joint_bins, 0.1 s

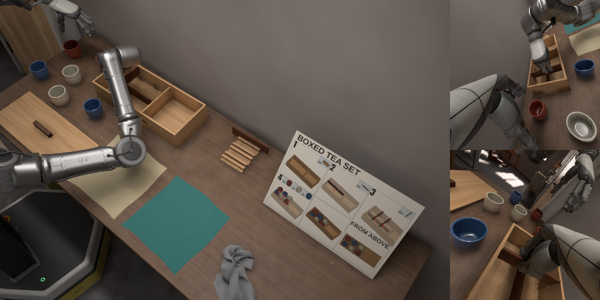R joints 65 34 -35 101 92 -87 -24, 615 -16 87, 2 2 -100, -10 99 2, 1, tips 17 40 134, 26 56 135, 7 58 135, -11 47 60. L joints 72 74 -42 118 98 -72 13, 599 221 203, 0 0 -100, -64 77 0, 104, tips 9 10 133, 25 -112 135, 6 -113 135, -11 -113 131. Torso joints 536. Base. Camera 181 -1182 1300, 36 43 -83, 75 -66 -2

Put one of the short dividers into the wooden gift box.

128 128 128 127 128 128 127 0 128 128 128 128 128 128 128 128 128 128 128 128 128 128 128 128 128 128 128 255 128 128 128 128 128 128 128 128 128 128 128 128 128 128 128 128
